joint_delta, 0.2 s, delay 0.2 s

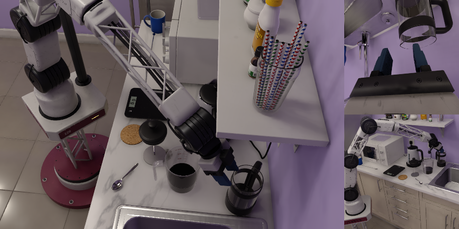R joints -8 15 16 86 18 29 -28, 993 166 213, 55 23 -81, -38 92 0, 46. Camera 1269 -273 1081, -49 40 -77, 63 78 0

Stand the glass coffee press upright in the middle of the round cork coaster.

R497516497484495502507500
